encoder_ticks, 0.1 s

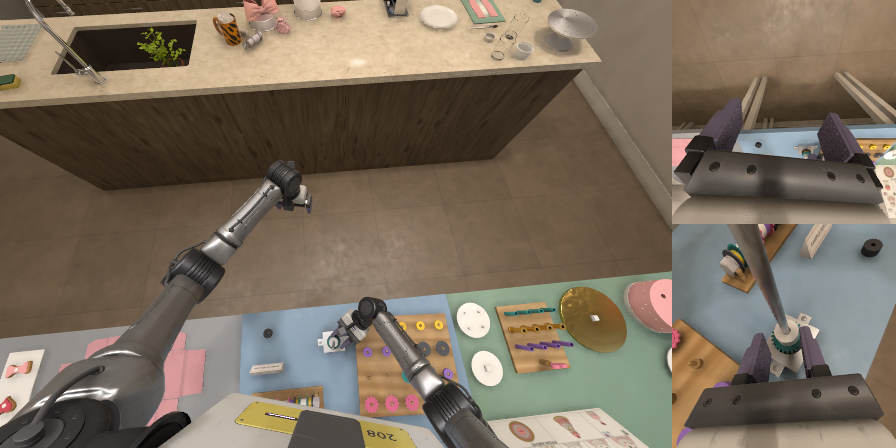R joints -2 10 -43 69 63 -81 60, 142 -16 80, -64 53 -55, 64 77 0, 38. L joints 32 21 -38 79 34 -94 30, 543 202 273, 0 0 -100, 0 -100 0, 94. Torso joints 679. Base. Camera 215 8 1002, 36 5 -93, 15 -99 0
2020,2165,1557,2834,2762,1124,2731,38,2411,2282,1619,2943,2436,975,2385,94,679,0,0,2048

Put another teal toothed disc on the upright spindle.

2010,2212,1577,2872,2785,1100,2719,61,2410,2282,1619,2945,2436,974,2386,94,679,0,0,2048
